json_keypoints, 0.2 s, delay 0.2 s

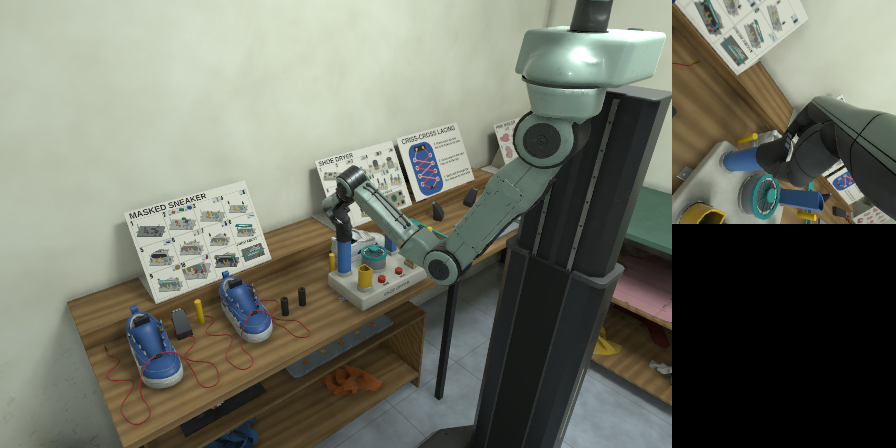R 121 -601 241, -34 -1 -94, -3 -100 2, 21, tips 17 27 148, 20 82 150, 8 53 76, -13 51 67. Base. Camera 937 423 952, -54 -70 -47, -79 62 -1
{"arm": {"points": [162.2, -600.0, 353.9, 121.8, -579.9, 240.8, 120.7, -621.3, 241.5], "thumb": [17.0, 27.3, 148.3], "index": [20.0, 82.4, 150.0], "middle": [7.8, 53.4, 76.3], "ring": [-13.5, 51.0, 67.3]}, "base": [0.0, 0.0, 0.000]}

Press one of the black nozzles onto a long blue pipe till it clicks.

{"arm": {"points": [160.5, -600.7, 348.3, 120.9, -586.7, 235.2, 120.2, -612.7, 235.2], "thumb": [23.7, 65.7, 135.6], "index": [26.8, 45.5, 136.1], "middle": [7.8, 53.4, 76.2], "ring": [-13.4, 51.0, 67.2]}}
